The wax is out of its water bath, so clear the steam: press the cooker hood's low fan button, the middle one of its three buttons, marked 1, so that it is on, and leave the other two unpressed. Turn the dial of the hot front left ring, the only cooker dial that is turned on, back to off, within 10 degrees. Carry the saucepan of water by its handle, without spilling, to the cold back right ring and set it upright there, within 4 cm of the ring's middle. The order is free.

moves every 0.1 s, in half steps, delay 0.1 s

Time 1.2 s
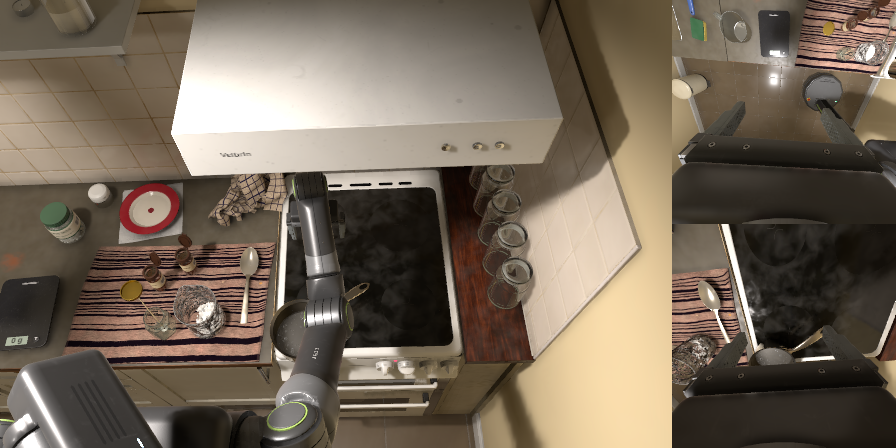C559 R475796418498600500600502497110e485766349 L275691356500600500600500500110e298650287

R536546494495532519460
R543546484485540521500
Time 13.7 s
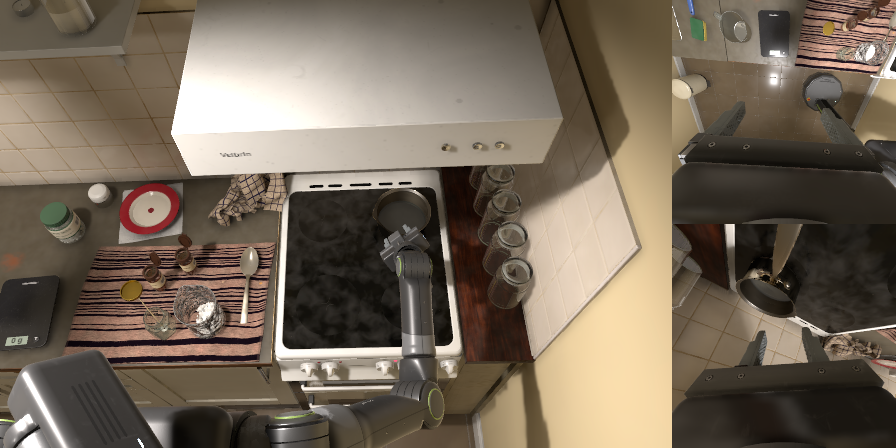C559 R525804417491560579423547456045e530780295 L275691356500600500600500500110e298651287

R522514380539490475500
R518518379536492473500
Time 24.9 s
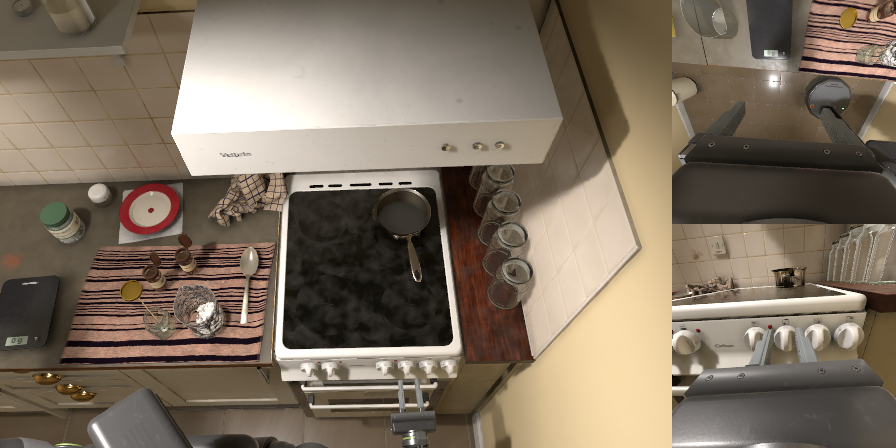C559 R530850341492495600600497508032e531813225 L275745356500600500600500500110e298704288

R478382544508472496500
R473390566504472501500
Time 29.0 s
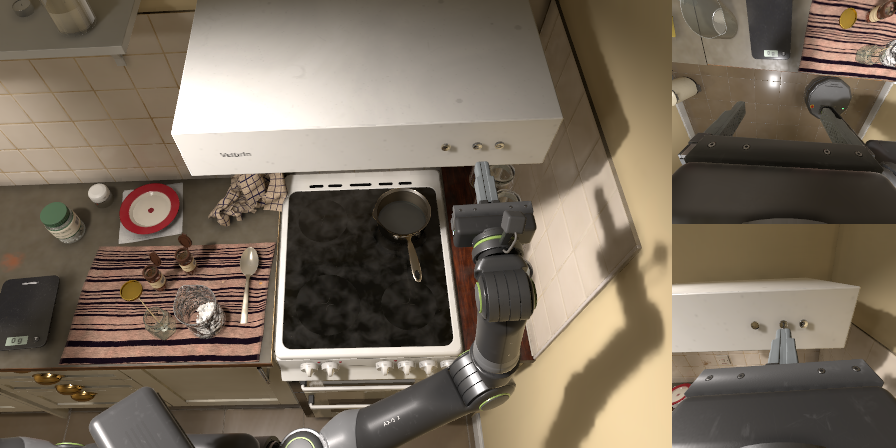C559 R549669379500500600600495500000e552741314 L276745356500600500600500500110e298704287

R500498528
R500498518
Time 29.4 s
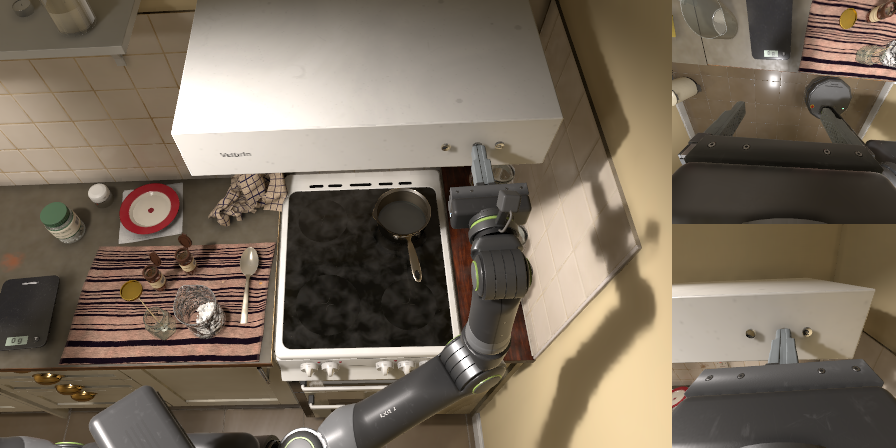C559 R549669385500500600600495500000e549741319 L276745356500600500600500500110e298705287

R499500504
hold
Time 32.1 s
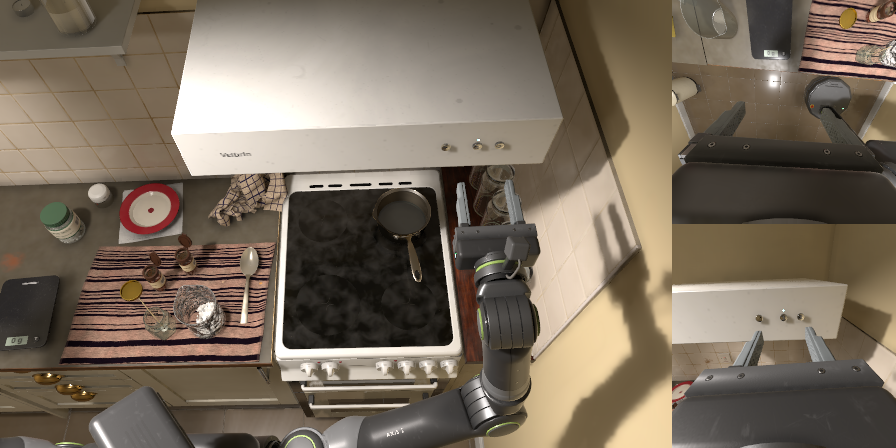C559 R549669367501500600600495499060e556741300 L276745356500600500600500500110e298705287

done
